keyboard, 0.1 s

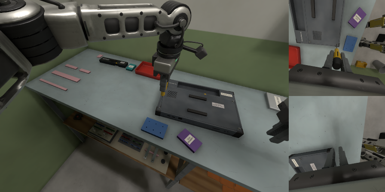R 393 345 161, 0 100 0, -28 0 -96, 13. L 72 285 322, 2 100 -1, -44 0 -90, 21. Base. Camera 1307, 0 72 69, 100 0 0

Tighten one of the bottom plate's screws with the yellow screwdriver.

L> w1 q12 x21
